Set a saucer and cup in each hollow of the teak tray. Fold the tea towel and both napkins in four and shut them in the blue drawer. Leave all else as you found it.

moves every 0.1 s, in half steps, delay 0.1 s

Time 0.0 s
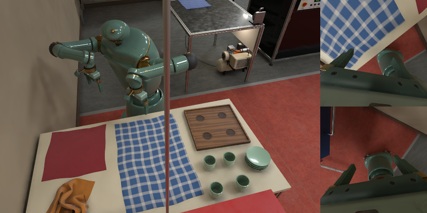C544 R389730532500600500425500566110e328682571 L462722473499600500426500567110e531661497

hold
L500498500 E510494
E536481
E568463
R502498502 L502500502 E594449
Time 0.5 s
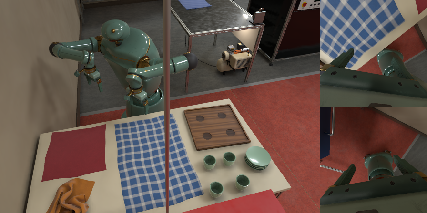C544 R389730532500600501425500566110e328682571 L462722473499600500426499567110e531661497

E602445
E588452
E557469
hold
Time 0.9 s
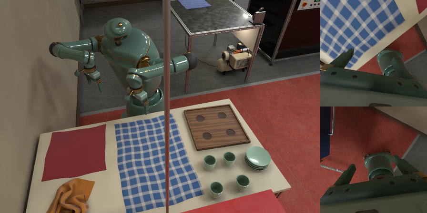C544 R389730532500600500425500566110e328682571 L463722473499600500426500567110e531661497

hold
hold
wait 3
L500498500
R502490501e503478507 L502490501e496470514
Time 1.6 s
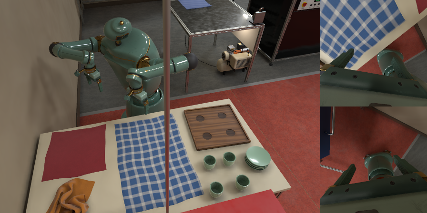C544 R389730532500600500425500566110e328682571 L463722473499600500426499567110e531661497

R501474503499500502500e509450515 L502474504499500502500e490436527
R501458506e514432523 L501458506e488418530
R504450505e517426525 L502450504e486416529
R502446501e517426525 L502446501e485420526
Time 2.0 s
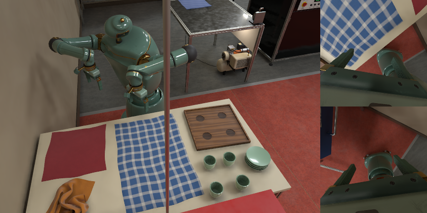C544 R389725532499600500425499566110e330673574 L463717474499600500426499567110e529650501

R500450500e515438521 L500450500e491432518
R500452500e513444520 L499452502e492440512
R502460501e513450518 L500460500e495446508
R500460500e513448518 L500460500e495448508
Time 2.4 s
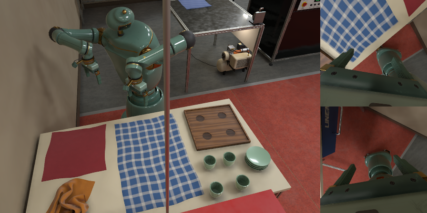C544 R389714532499600500425499566110e334659579 L463707474499600500426499567110e527635505

R500460500e513450518 L500460500e496450507
R499462502e512452515 L499462502e494450506
R500464500e512454515 L499462502e492450505
R500464500e512452515 L498462499e492450505
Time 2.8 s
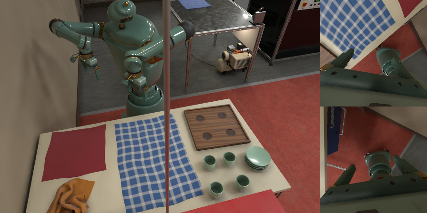C544 R389706532499600500425499566110e337648582 L463698474499600500426499567110e525624507

R500470500e511456512 L498470499e491454499
R498482499e509470508 L498484499e491466496
R498494499501500498500e502488504 Le494486498
Re500500500 L500500500500500500500
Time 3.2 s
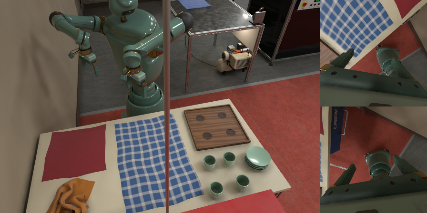C544 R389700532499600500425499566110e339639584 L463692473499600500426499567110e523614507

hold
R502496501
hold
E493503
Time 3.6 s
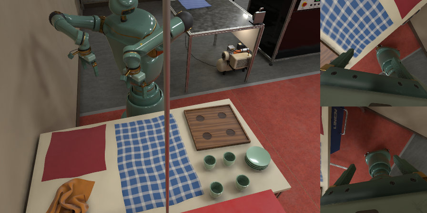C544 R389700532500600501425499566110e339639584 L462692473499600500426499567110e523614507

E473512
E444525
E411540
E382553
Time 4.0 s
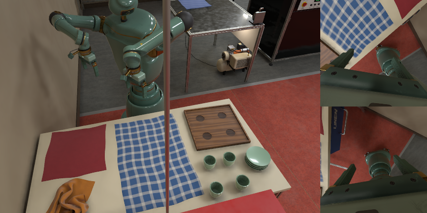C544 R389700532500600501425499566110e339639584 L462692473499600500426499567110e523614507

E360563
E348568
E347569
E357564
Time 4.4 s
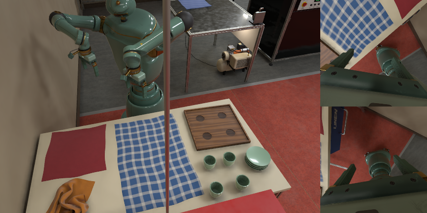C544 R389700532500600501425499566110e339639584 L462692473499600500426499567110e523614507

E377556
E406543
E442527
hold
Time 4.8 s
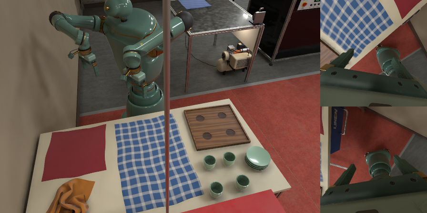C544 R389700532500600501425499566110e339639584 L462692473499600500426499567110e523614507

hold
hold
hold
hold
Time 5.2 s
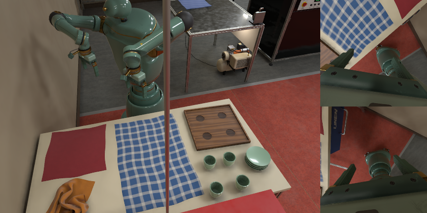C544 R389700532500600501425499566110e339639584 L462692473499600500426499567110e523614507

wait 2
B500500503
B502501508
B503501514
B504501521
B505502528
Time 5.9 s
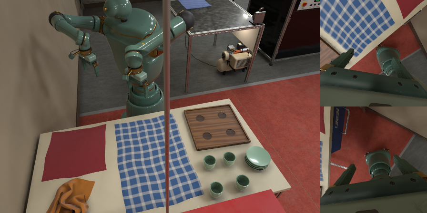C544 R390700530500600501424499565110e340639581 L464692473499600500425499566110e525614508

B507503535
B508503541
B509503547
B510503552
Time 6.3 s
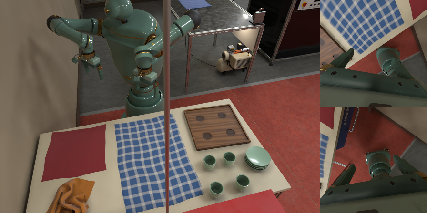C544 R396700522500600501418499558110e342639566 L476692472499600500419499559110e534614512

B512504558
B512505562
B513505568
B514505571
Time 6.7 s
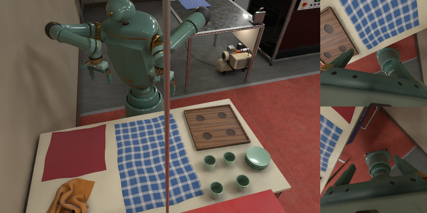C544 R409700509500600501410499544110e349639543 L496692472499600500411499545110e547614522

B515506575
B515507578
L502500499 B515506580
B516506583
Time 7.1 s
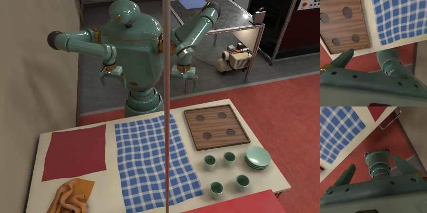C544 R433700492500600501402499520110e364639514 L526692478499600500402499521110e562614537

B516507584
B516507585
B516507585
B517507586
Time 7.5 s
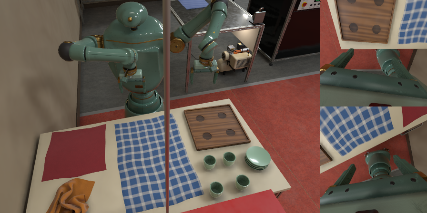C544 R460700483499600501400499495110e388639486 L554692492499600499400499496110e574614558

B517506585
B516506583
B515507581
B515507580
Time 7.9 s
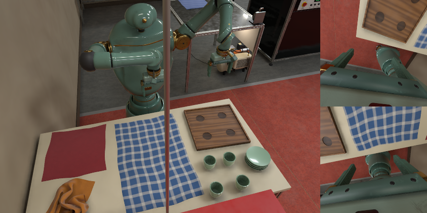C544 R489700480499600501405499470110e419639465 L578692512499600499404499471110e581614582

B515506577
B515505574
B513505569
B512505565
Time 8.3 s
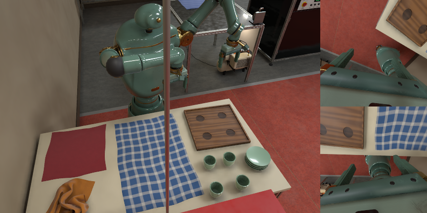C544 R516700484499600500414499449110e451639454 L595692536500600499413499450110e581614604

B512505561
B511504556
B510504550
B509503544
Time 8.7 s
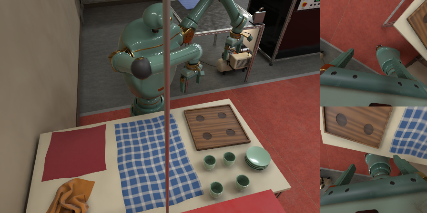C544 R536700492499600500425499434110e478639450 L604692557500600499424499435110e578614622

B507503539
B506502532
B505502525
B504501519
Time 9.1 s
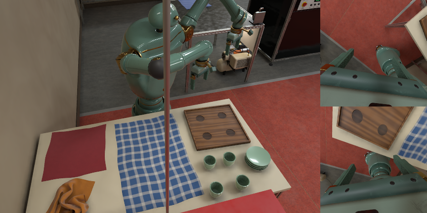C544 R548700499499600500433499426110e495639450 L607692572500600499432499426110e574614632

B503501512
B501500505
hold
hold
